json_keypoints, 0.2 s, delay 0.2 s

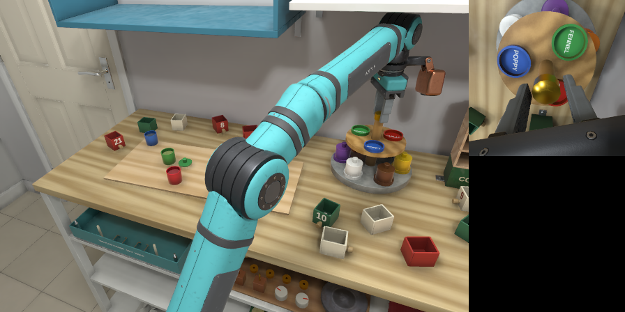R 694 -565 195, 0 0 -100, 100 7 0, 41. Camera -154 -244 641, 82 10 -57, 8 -100 -6
{"arm": {"points": [694.0, -565.2, 315.2, 663.4, -567.4, 195.2, 724.1, -563.2, 195.1]}}

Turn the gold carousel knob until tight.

{"arm": {"points": [693.5, -566.1, 315.6, 680.8, -593.2, 195.5, 706.5, -538.1, 195.7]}}
